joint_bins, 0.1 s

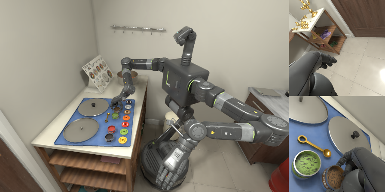R joints 82 43 -105 119 39 -89 115, 437 -192 37, 0 0 -100, 86 -51 0, 35, tips 15 12 124, 15 80 125, 6 44 74, -10 40 66, -22 39 60. L joints 82 97 -81 124 62 -65 53, 378 453 167, 0 0 -100, -94 -34 0, 96, tips 15 12 123, 21 -106 124, 4 -106 125, -13 -107 122, -28 -104 102. Torso joints 328. Base. Camera 620 681 747, -37 -75 -55, -91 41 5

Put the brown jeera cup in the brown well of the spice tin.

128 128 128 128 128 128 128 50 128 135 127 128 123 127 128 128 128 128 129 127 129 128 127 128 128 128 128 128 128 128 255 128 128 128 128 128 128 128 128 128 128 128 128 128 128 128 128 128 128 128
